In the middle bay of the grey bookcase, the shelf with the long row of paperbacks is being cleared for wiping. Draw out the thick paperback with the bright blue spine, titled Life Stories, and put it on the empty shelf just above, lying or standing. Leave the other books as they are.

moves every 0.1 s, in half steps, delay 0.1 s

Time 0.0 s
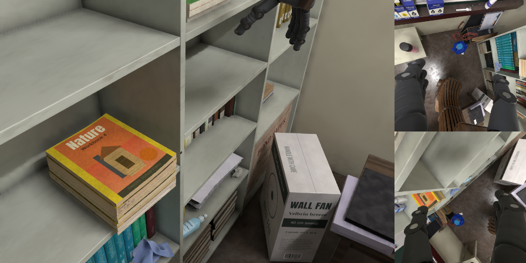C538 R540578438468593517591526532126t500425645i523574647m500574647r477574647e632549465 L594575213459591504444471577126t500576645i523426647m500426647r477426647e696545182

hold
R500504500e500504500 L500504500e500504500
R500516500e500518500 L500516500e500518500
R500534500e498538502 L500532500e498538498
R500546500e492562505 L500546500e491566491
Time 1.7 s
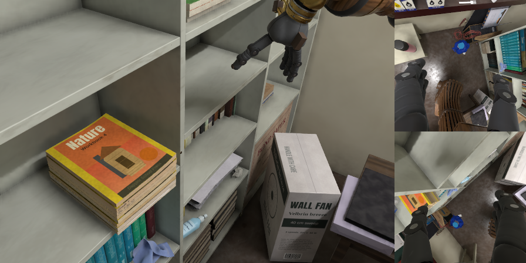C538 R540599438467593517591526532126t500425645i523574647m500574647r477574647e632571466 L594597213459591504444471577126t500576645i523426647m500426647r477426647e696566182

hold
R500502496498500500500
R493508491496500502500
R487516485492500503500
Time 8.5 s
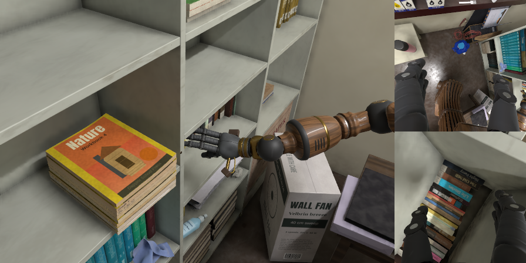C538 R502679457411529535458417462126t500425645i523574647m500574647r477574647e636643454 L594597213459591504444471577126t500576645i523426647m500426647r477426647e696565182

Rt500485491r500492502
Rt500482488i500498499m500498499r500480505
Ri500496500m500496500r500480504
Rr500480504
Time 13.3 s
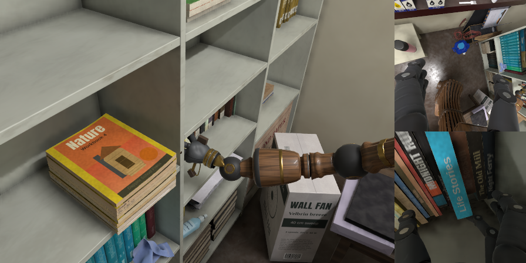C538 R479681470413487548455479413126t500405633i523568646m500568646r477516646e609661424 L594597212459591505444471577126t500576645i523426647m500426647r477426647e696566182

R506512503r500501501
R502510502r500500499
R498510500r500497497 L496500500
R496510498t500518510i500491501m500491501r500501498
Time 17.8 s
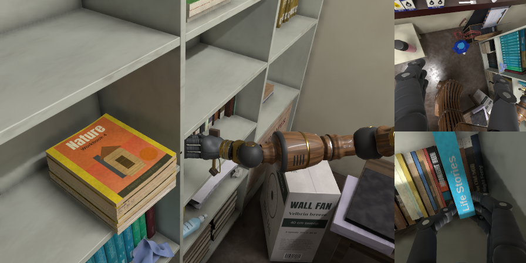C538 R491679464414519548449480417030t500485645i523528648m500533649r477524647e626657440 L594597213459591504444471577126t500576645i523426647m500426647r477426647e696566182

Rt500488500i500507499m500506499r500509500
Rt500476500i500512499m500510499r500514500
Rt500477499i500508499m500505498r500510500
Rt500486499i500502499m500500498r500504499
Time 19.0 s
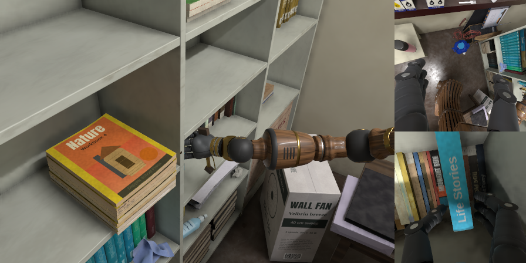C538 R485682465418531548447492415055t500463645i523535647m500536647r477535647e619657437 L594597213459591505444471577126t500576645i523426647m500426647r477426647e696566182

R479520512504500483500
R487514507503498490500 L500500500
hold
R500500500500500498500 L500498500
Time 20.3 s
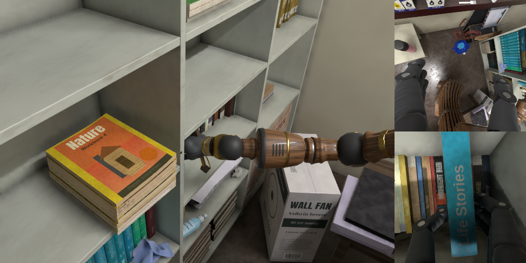C538 R481686468421538549447500415026t500478645i523522645m500522645r477521645e612657432 L594596213459591504444471577126t500576645i523426647m500426647r477426647e696566182

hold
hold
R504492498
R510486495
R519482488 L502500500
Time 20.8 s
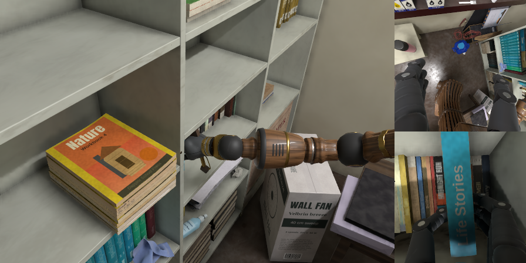C538 R481686467421538549447500415025t500478645i523522645m500521645r477521645e612657432 L594597213459591504444471577126t500576645i523426647m500426647r477426647e696566182

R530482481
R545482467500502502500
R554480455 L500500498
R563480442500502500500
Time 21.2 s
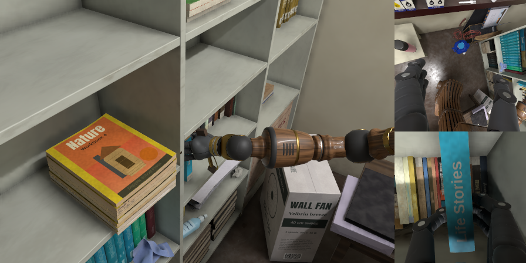C538 R488683464422538549447500415025t500478645i523521645m500521645r477521645e619657437 L594596213459591504444471577126t500576645i523426647m500426647r477426647e696566182

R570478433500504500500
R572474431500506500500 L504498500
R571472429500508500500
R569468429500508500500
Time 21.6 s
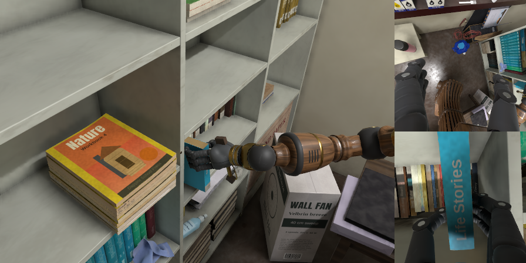C538 R502679450423538551445500417025t500478645i523521645m500521645r477521645e630658441 L594597213459591504444471577126t500576645i523426647m500426647r477426647e696566182

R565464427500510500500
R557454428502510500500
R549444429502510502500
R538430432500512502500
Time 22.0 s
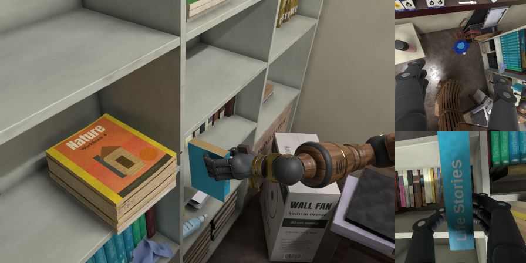C538 R516672434427538556439500420025t500478645i523521645m500521645r477521645e636663436 L594596213459591504444471577126t500576645i523426647m500426647r477426647e696566182

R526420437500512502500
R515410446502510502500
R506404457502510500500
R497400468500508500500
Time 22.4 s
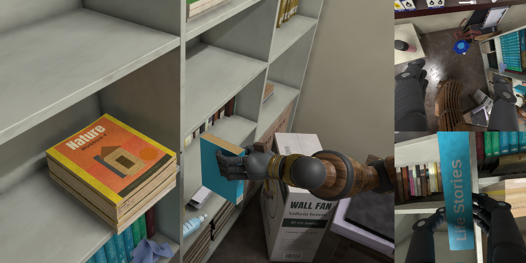C538 R523655421431537562434500425025t500478645i523521645m500521645r477521645e631673419 L594597213459591504444471577126t500576645i523426647m500426647r477426647e696566182

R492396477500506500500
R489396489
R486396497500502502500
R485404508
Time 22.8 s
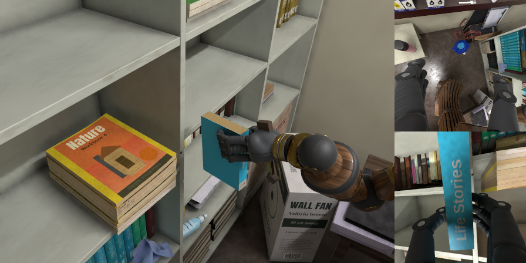C538 R521634415434538565430500428025t500478645i523521645m500521645r477521645e614672406 L594597213459591504444471577126t500576645i523426647m500426647r477426647e696566182

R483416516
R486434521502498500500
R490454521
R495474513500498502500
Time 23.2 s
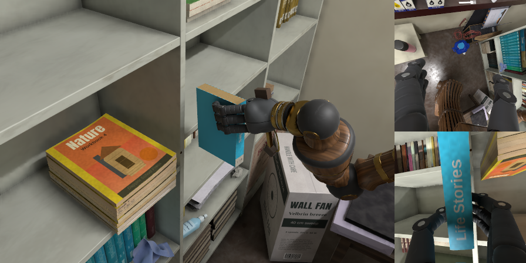C538 R518616418433537565430500428025t500478645i523521645m500521645r477521645e599663410 L594597213459591504444471577126t500576645i523426647m500426647r477426647e696566182

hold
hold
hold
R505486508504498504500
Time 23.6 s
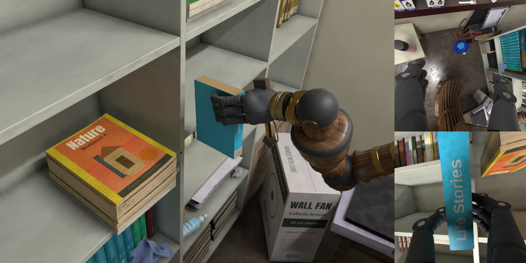C538 R517613420433537564431500428025t500478645i523521645m500521645r477521645e597660413 L594597213459591504444471577126t500576645i523426647m500426647r477426647e696566182

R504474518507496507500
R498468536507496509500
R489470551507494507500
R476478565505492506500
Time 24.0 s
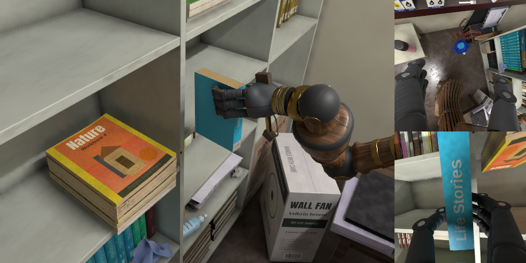C538 R517609424430532564433500426025t500478645i523521645m500521645r477521645e599656422 L594597213459591505444471577126t500576645i523426647m500426647r477426647e696566182

R467488570502490504500
R459492574502490504500
R447496577502490502500
R436498581500490500500
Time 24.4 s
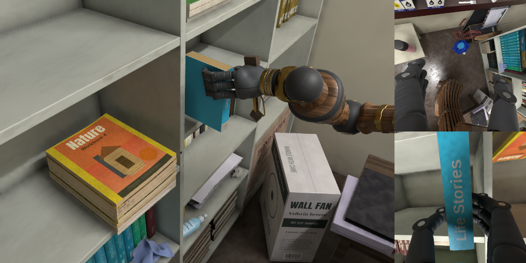C538 R509606439425527560437500422025t500478645i523521645m500521645r477521645e609637449 L594596213459591505444471577126t500576645i523426647m500426647r477426647e696566182

R429502579500490500500
R431506571500490502500 L502500500
R436512561500492502500
R448520545502494502500
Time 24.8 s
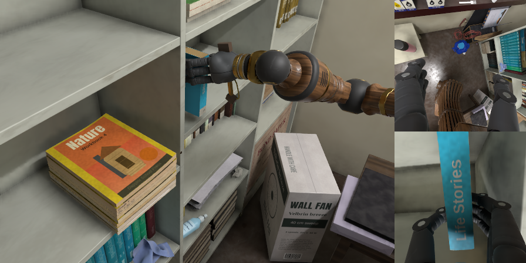C538 R494607456421527555443500418025t500478645i523521645m500521645r477521645e611628455 L594597213459591504443471577126t500576645i523426647m500426647r477426647e696567182

R465530530
R481528514
R494518503500498500500
R500508500
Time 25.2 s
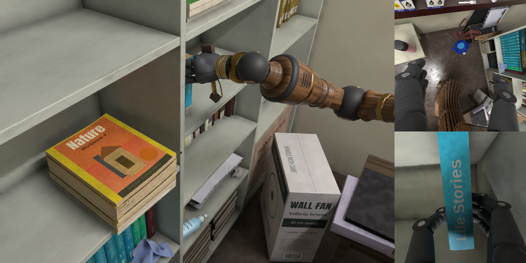C538 R485613463419527553445500416025t500478645i523521645m500521645r477521645e609632451 L594597213459591504444471577126t500576645i523426647m500426647r477426647e696565182

hold
R500506498
hold
R500506498
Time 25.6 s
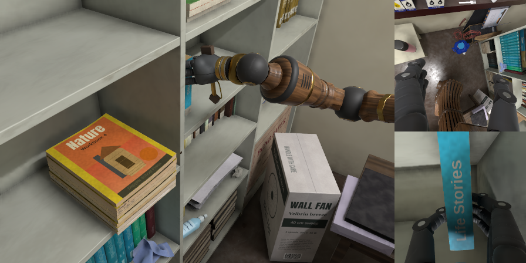C538 R485613463419527552446500416025t500478645i523521645m500521645r477521645e609632452 L594597213459591505444471577126t500576645i523426647m500426647r477426647e696566182

Rt500516494i500491497m500491497r500491497
Rt500501500i500499500m500499500r500499500
R502508498t500499500i500501500m500501500r500501500
R504508498t500498500i500503500m500503500r500503500
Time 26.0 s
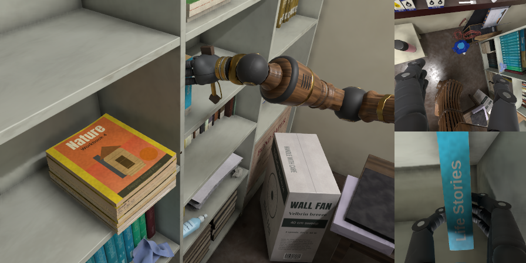C538 R485613463419527552446500416028t500476645i523522645m500521645r477521645e609632451 L594597213459591505444471577126t500576645i523426647m500426647r477426647e696566182

Rt500497499i500504500m500504500r500504500
R504502498t500492499i500508500m500508500r500508500
R506500495t500482499i500516501m500517501r500516501
R509498491t500481500i500519502m500519502r500519502
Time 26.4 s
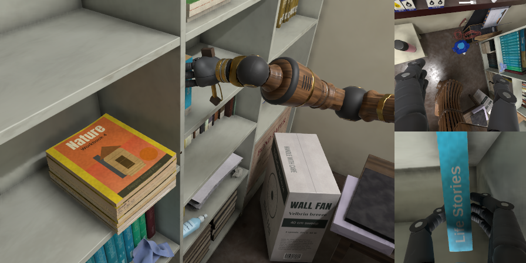C538 R486615462419527552446500416038t500471645i523527645m500527645r477527645e610632452 L594597213459591504444471577126t500576645i523426647m500426647r477426647e696567182

R523498488i500514501m500514501r500514501
R538498476500500502500t500492500
R549500463r500503500
R556500452i500501500m500501500
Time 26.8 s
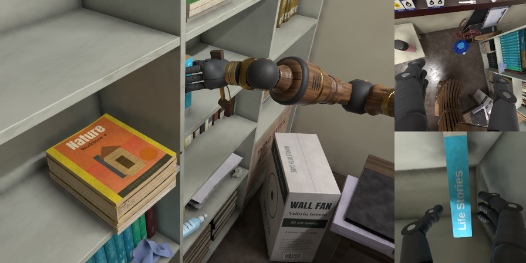C538 R493614459419526552446500416070t500456645i523543646m500543646r477543647e614628456 L594596213459591504444471577126t500576645i523426647m500426647r477426647e696567182

R561500446
R565500441500502498500
R563498444
R556500452498504498500
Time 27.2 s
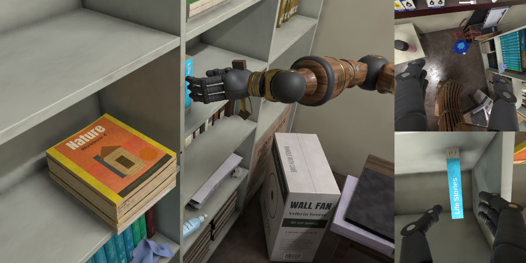C538 R506615446419526553445500416071t500455645i523544646m500544646r477544647e622613464 L594597213459591504444471577126t500576645i523426647m500426647r477426647e696566182

R544500462
R532498473500504500500
R521498484
R507500493
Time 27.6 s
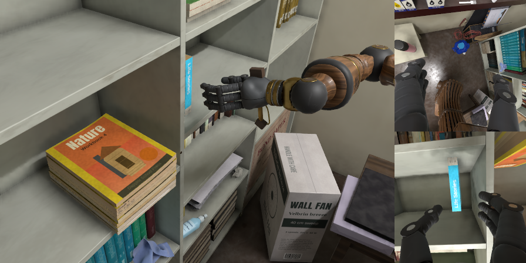C538 R514615438420526555443500418071t500455645i523544646m500544646r477544647e623607465 L594597213459591504444471577126t500576645i523426647m500426647r477426647e696567182

hold
hold
hold
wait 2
R500502500
